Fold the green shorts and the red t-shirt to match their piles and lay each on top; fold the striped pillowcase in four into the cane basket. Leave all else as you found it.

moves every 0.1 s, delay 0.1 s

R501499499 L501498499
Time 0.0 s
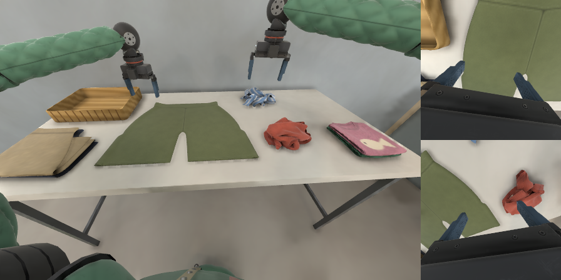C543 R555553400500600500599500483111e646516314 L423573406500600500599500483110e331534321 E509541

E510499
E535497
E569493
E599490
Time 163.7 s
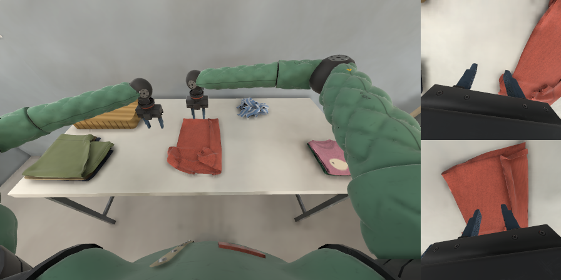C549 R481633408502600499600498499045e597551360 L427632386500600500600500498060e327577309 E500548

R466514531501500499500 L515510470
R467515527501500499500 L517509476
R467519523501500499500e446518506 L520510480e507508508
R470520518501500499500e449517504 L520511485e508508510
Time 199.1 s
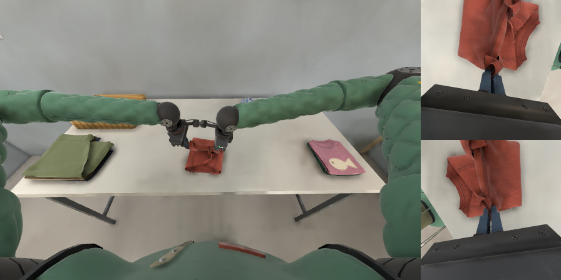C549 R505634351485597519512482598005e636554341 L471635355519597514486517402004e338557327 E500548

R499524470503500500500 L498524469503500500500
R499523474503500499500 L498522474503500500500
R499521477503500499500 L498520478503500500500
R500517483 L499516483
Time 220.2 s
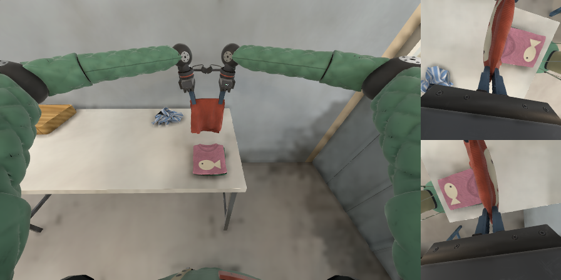C544 R512591418482598499499501600009e625536344 L478591418517599500501500400008e365538344 E500542

R500522503503500500500 L500522503e506515506
R501528500503500500500 L501527501503500500500e503517504
R501524497504500500500 L501524497504500500500
R501518492506500500500 L501518491505500500500
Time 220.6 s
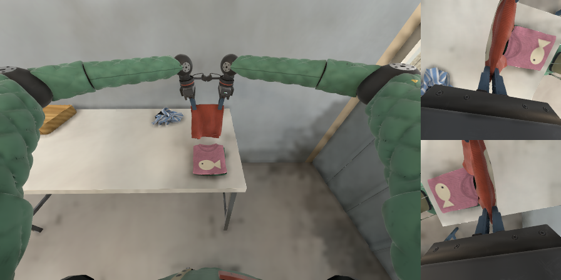C544 R512601420482598503498497600009e625540345 L478601419517598503501503400008e365541345 E500542

R501511481507500500500 L501511481507500500500
R502509472507500500500 L501508472508500500500
R501508470507500501500 L502508470507500500500e489504493
R501510473506500501500 L501510473506500500500
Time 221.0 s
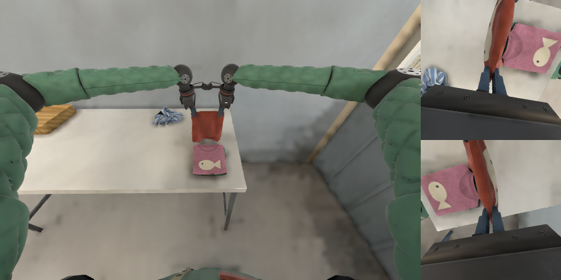C544 R512607412483598512499487599009e630542342 L479607411517598513501513401007e360544342 E500542

R501513476506500500500e507506496 L502512477506500500500
R502515477506500500500e506505496 L501515477506500501500
R501513478506500500500 L501514478505500501500
R501514477505500500500 L501514477505500500500
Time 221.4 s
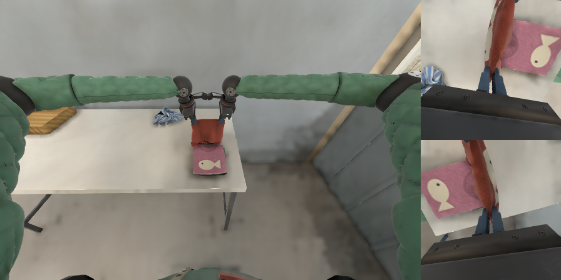C544 R512613402482596521499479598009e635543339 L479613402517596521501521402007e355544339 E500542

R501514477505500500500 L501514477506500500500
R501514477505499500500 L501514477506500500500
R501514477506499500500 L501514477505500500500e496508498
R502515477506500501500 L501515477505499500500
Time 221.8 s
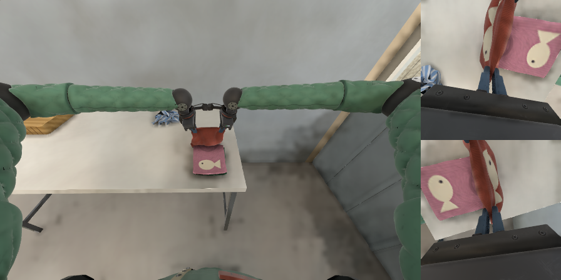C543 R512619393482594528498471596009e639546336 L479619393517594529501529404007e352548337 E500542

R501515478505500501500 L501514478505500500500
R501515478505500500500 L502516478505500500500
R501514478506500500500 L501514478506500500500
R501515477506500500500 L501515478506500500500
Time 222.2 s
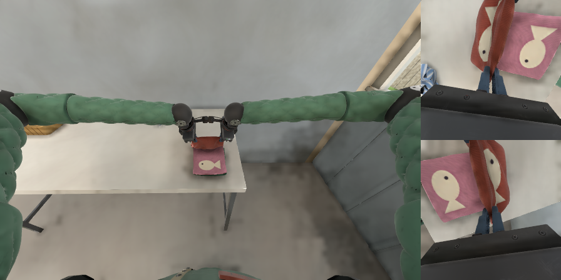C543 R512627384482592535498464593009e642551335 L479627384517592536502536407007e350552336 E500542

R501516477505500500500 L500516477505500500500e500512500
R501515478504500500500e500512500 L501515477505500501500
R501515478504500500500 L501514478504500501500
R501515478504500500500 L501515478503500500500
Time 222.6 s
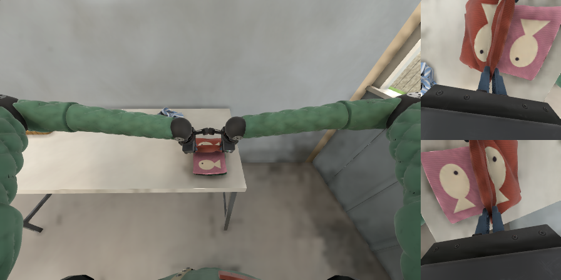C543 R513632376482589542498457590009e644555333 L480632375517589543501543410007e349555335 E500542

R501516478503500500500 L500516478503500500500
R500517478503500500500 L501517477503500500500
R500516477503500500500 L501516478503500500500
R501515477503500500500 L501515477503500500500e503514501
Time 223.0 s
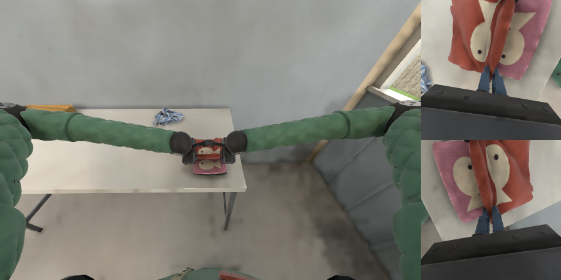C543 R513640367482587546499453588009e644561333 L480640366517587546501547412007e348562335 E500542

R501513478 L501513478
R501511481502500500500 L501511480502500500500
R500508485e498507501 L500508486
R500506489 L500506489
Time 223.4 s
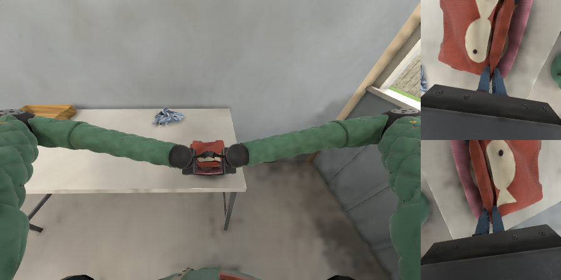C543 R513645359482585549499450587009e645567332 L480645358517585549501550413008e349567335 E500542

R500502494
R500501497500500500500
hold
hold
